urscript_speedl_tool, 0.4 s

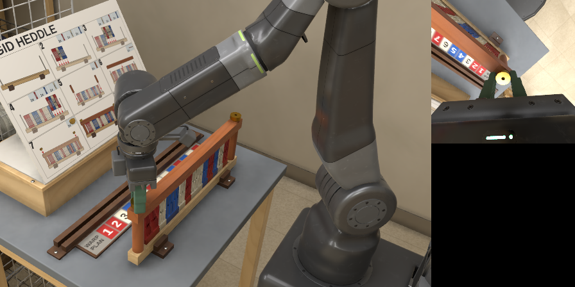R -89 628 681, 0 100 0, 28 0 -96, 27. Base. Camera 801, 5 58 81, 100 -9 0

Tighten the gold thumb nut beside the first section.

speedl(in_tool([-0.001, -0.002, 0.000, 0.00, 0.01, 2.06]), a=5)
rq_move(255)
set_base([0.000, 0.000, 0.000])
